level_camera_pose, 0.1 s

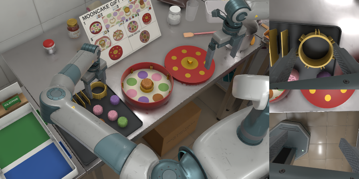R 360 911 842, 0 100 0, 87 0 49, 128. L -188 1127 847, 0 100 0, 62 0 78, 84. Camera 1159, 0 80 60, 100 0 0
R590728460500600500587500549128 L453782462500600500562500578084

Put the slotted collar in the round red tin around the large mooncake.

L453774462500600500562499578081
